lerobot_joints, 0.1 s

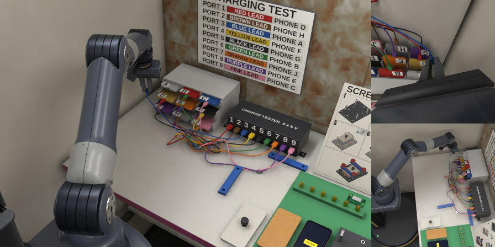R joints -27 59 47 1 60 -3, 653 300 133, 21 11 -97, -49 87 0, 11. Torso joints 505. Base. Camera -325 -537 980, 65 44 -62, 55 -83 -2
{"j1.pos": -26.6, "j2.pos": 58.8, "j3.pos": 47.3, "j4.pos": 0.8, "j5.pos": 60.3, "j6.pos": -2.8, "grip.pos": 10, "t1.pos": 504.7, "forward.pos": 0.0, "left.pos": 0.0, "turn_left.pos": 0.0}

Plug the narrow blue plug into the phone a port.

{"j1.pos": -25.8, "j2.pos": 61.8, "j3.pos": 42.0, "j4.pos": -3.4, "j5.pos": 62.6, "j6.pos": 14.0, "grip.pos": 5, "t1.pos": 504.7, "forward.pos": 0.2, "left.pos": 0.0, "turn_left.pos": 0.0}
